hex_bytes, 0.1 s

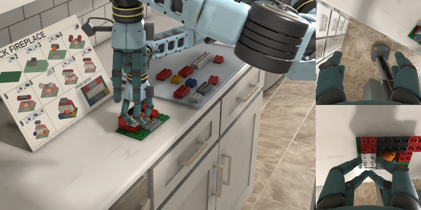R -68 762 1293, 0 100 3, 55 -2 84, 25, tips 18 -20 130, 19 21 130, -19 5 131, -19 -5 131. L -60 452 922, 0 100 0, 8 0 100, 112, tips 19 66 131, 19 -66 131, -19 -66 131, -19 66 131. Base. Camera 1726, -1 48 88, 100 1 0

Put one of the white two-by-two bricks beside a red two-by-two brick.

7F87FA842800800800E93800800800800800800800800800800800800800800800800800800000800800800800800800800800800800800800800800800
